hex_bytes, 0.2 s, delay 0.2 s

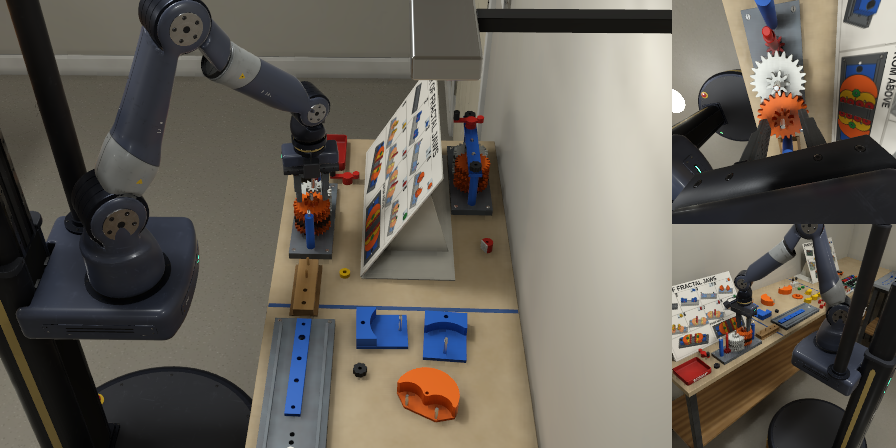R -76 1112 1341, 0 100 0, 99 0 10, 42. Base. Camera 2022, -2 67 75, 100 2 0

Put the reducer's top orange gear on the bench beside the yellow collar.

7FE8057FF800800800C80800800800
